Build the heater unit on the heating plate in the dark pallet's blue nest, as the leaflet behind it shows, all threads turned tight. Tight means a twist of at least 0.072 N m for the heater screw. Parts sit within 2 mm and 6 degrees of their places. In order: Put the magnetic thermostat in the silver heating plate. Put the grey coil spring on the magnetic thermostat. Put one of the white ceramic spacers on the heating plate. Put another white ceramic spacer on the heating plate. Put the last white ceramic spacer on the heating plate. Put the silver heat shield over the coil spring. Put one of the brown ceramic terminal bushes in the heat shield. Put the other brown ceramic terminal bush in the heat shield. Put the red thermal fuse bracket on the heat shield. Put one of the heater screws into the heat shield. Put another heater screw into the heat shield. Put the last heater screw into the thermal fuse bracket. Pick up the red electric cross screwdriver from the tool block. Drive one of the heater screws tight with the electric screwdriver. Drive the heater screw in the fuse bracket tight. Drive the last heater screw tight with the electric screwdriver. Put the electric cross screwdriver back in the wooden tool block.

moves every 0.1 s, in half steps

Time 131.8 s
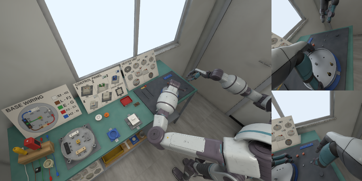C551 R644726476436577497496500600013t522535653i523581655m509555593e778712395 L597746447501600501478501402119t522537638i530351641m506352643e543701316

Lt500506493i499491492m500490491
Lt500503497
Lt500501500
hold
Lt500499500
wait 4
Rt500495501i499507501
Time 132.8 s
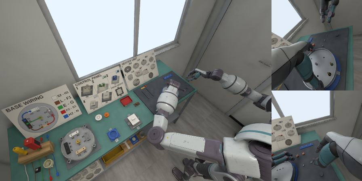C551 R644726476436577497496500600013t522535653i523581655m509555593e778712395 L597746447501600501478502402119t521541632i530343633m506342634e543701316

Rt499481502i498523502
Rt500468502i498536500
Rt500460497i499535497
Rt500471496i500526495
Rt500483496
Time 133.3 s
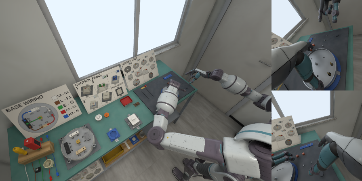C551 R644726476436577497496500600076t521493653i521624654m509555593e778712395 L597746447501600501478502402119t521541632i530343633m506342634e543701316

hold
hold
hold
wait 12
R480506507500500494500t500509502i500490502 L500472500
R458512517500502488500t500512502i500486502 L496442500500498498500
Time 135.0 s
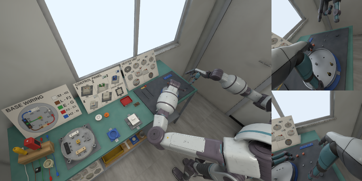C551 R643726476437578497496500600082t521488652i521627653m509555593e777713396 L597744446501600501478501402119t521541632i530343633m506342634e542700316

R431518526500506482500t500514501i500485501 L476422495498488492500
R419526532501508476500t500512500i500489500 L454430485496476484500e472476481
R413534532501506474500t500511500i500490500 L429450476497460474500i500501500
R417540530501506474500t500510500i500490497 L411470470499448466500
R431550524501508476500t501509496i501489491 L403490462501440462500
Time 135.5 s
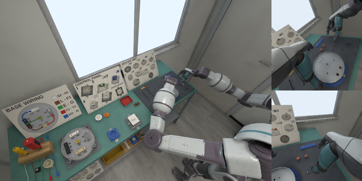C551 R624734484453588500500501600051t521508653i521605654m509555593e750719407 L585729442517598502505502400119t521541632i530343633m506342634e536697308

R445552521501508478500t501510489i502490486e415508524 L401494459505440462500
R462548515500506482500t502510484i503491485 L401496457511440462500
R476538509500504486500t501507487i502492490 L401496457515440464500
R488524504t501506490i501491495 L403498458519440466500
R496508502t500506495i500497499 L407498458521442469500e514532404
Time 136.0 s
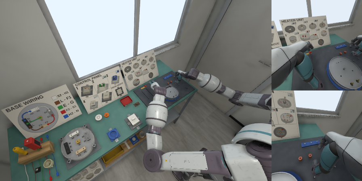C551 R616745487465594501505501600030t524522637i525590636m509555593e735720411 L563727434540588524551500414119t521541632i530343633m506342634e536705283

Rt500504497i500497500 L427500464519452476500e518528422
Ri500498500 L449502475514464484500
L474500489510480492500
Rt500504500 L490502498
Rt500501500i500499500
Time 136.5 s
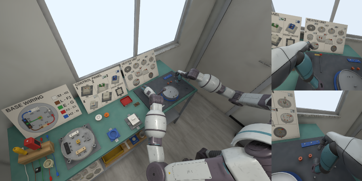C551 R615745487465594501505500600022t524528633i525585635m509555593e735721410 L548726428542576549576500435119t521541632i530343633m506342634e540710270

R500500500t501503500i501497499m500500498
R498502500i500499500m499500500
R490514500t500501500i500499500
R478526501t500501500i500501500m500500501
R472534501i500501500 L500502500
